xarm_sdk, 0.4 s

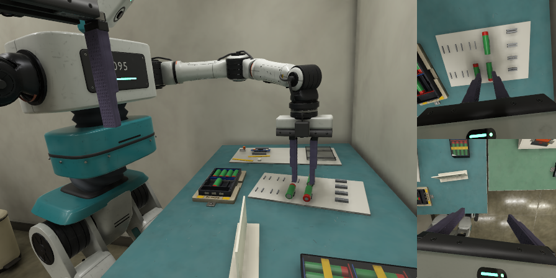R 372 -309 297, 0 0 -100, 0 -100 0, 128. L 566 170 60, -1 0 -100, 100 1 -1, 31. Base. Camera 633 -452 329, -47 85 -23, 88 46 -10
right.set_servo_cartesian([371.9, -309.1, 297.2, 179.9, -0.1, 0.0])
right.set_gripper_position(850)
left.set_servo_cartesian([566.0, 169.7, 59.5, -179.2, 0.2, 90.3])
left.set_gripper_position(208)
base.move(0.0, 0.0, 0.0)

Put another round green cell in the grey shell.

right.set_servo_cartesian([371.7, -309.1, 297.2, 180.0, 0.0, 0.0])
left.set_servo_cartesian([576.8, 170.7, 47.1, -180.0, 0.2, 89.7])
base.move(0.0, 0.1, 0.0)
